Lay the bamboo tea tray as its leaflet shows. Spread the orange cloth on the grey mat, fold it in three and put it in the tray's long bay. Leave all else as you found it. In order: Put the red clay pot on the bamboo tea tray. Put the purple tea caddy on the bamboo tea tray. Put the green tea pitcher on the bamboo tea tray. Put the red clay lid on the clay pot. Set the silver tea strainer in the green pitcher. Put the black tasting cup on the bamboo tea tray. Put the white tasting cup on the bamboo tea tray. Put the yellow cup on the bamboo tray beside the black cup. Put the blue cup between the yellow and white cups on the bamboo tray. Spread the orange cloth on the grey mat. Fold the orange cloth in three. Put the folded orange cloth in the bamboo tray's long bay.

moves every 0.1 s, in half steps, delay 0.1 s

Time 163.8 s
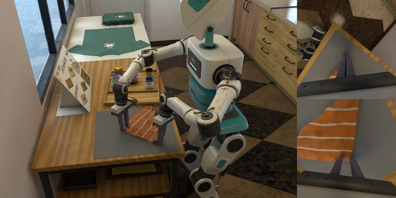C532 R459760594502600503441504419023e491683659 L507757560484599499439489422002e554681496

R498504499500500500494
hold
R498504499500500500494
hold
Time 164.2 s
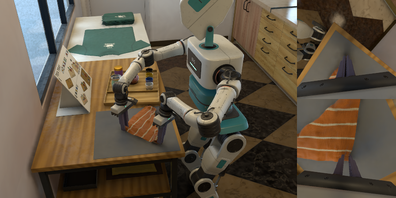C532 R459760595503600503441504420012e491683659 L507757560484599498439489422002e554681496

R498504499499500502496
hold
R499504497500500500497
hold
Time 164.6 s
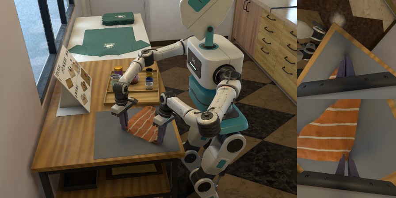C532 R459760595502600503441504420009e491683659 L507757560484599498439489422002e554681496

hold
R499500497497500501500 L500496500
R499494497497500501497 L500488500
R498480499 L500478500
